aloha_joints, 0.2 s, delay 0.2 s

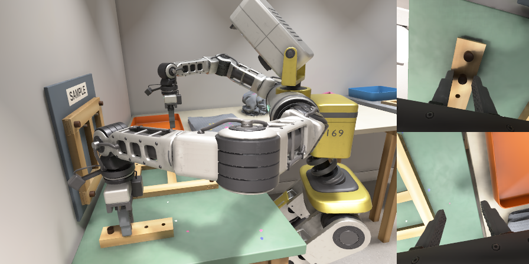R joints 117 26 -108 84 -65 88 -147, 484 -115 131, 0 0 -100, 35 -94 0, 60. L joints 114 68 -116 96 98 -86 46, 439 387 37, 0 0 -100, 36 -93 0, 32. Torso joints 268. Base. Camera 166 802 408, 21 -92 -32, -98 -21 -5
[1.991, 1.184, -2.028, 1.669, 1.716, -1.496, 0.809, 0.29, 2.044, 0.454, -1.879, 1.460, -1.141, 1.536, -2.563, 0.55, 0.268, 0.000, 0.000, 0.000]

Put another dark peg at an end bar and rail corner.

[1.990, 1.190, -2.026, 1.673, 1.715, -1.490, 0.808, 0.00, 2.044, 0.454, -1.879, 1.460, -1.141, 1.536, -2.563, 0.55, 0.268, 0.000, 0.000, 0.000]
